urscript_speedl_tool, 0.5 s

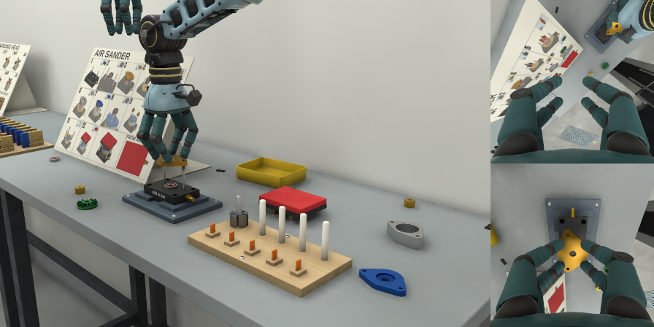R -146 271 961, 1 100 -1, -69 0 -72, 22, tips 20 -19 130, 19 20 130, -19 20 130, -19 -20 130. L -253 46 1123, 0 100 0, -9 0 -100, 28, tips 18 22 131, 19 -22 131, -19 -22 131, -19 22 131. Base. Camera 1258, 0 29 96, 100 1 0

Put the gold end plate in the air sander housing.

speedl(in_tool([0.000, -0.001, 0.026, 0.00, 0.00, 0.00]), a=5) # right
rq_move(239) # right
set_thumb([0.000, 0.000, 0.000]) # right
set_index([0.000, 0.000, 0.000]) # right
set_middle([0.000, 0.000, 0.000]) # right
set_ring([0.000, 0.000, 0.000]) # right
speedl(in_tool([0.000, 0.000, 0.000, 0.00, 0.00, 0.00]), a=5) # left
rq_move(190) # left
set_thumb([0.000, 0.000, 0.000]) # left
set_index([0.000, 0.000, 0.000]) # left
set_middle([0.000, 0.000, 0.000]) # left
set_ring([0.000, 0.000, 0.000]) # left
set_base([0.000, 0.000, 0.000])
